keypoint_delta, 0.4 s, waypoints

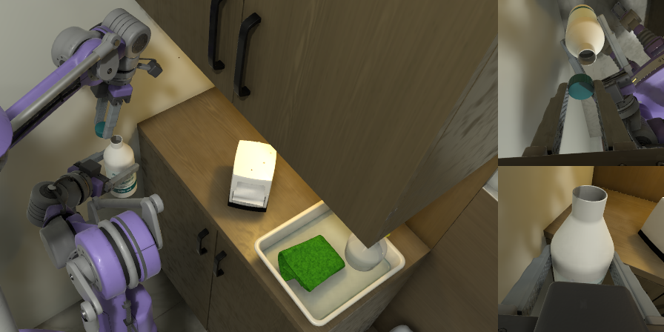R -195 1054 753, 45 43 79, 87 0 -49, 67. L -218 928 749, -25 95 -17, 55 0 -83, 31. Camera 2038, 8 81 58, 100 -10 0

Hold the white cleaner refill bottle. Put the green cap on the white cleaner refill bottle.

R477498488516501493491501504 L500498492497498506506498477
